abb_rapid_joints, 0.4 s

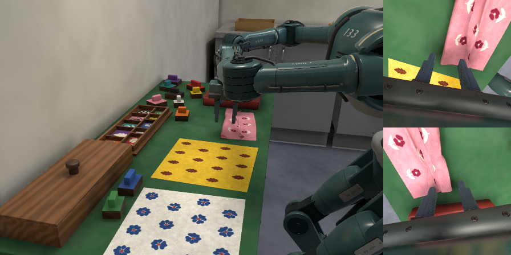R joints 79 52 -83 106 -98 88 -43, 454 -233 57, 3 1 -100, 99 11 3, 41. L joints 83 6 -90 86 82 -89 -5, 436 -49 57, 2 0 -100, -100 -9 -2, 43. Torso joints 312. Base. Camera 279 1020 490, 22 -89 -40, -97 -24 0
T_ROB_R: MoveAbsJ [78.5,52.5,-83.1,105.9,-98.5,88.1,-43.3], vmax, fine, tool0;
T_ROB_R: g_MoveTo 41.0;
T_ROB_L: MoveAbsJ [83.4,6.3,-89.7,86.1,82.2,-88.7,-5.1], vmax, fine, tool0;
T_ROB_L: g_MoveTo 43.2;
Set_torso [311.8];
Set_base [0.0,0.0,0.0];

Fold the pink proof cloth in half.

T_ROB_R: MoveAbsJ [75.1,49.8,-85.1,101.0,-100.8,85.3,-45.4], vmax, fine, tool0;
T_ROB_L: MoveAbsJ [80.1,5.4,-92.2,81.2,81.2,-85.5,-8.8], vmax, fine, tool0;
T_ROB_L: g_MoveTo 41.2;
Set_torso [313.1];
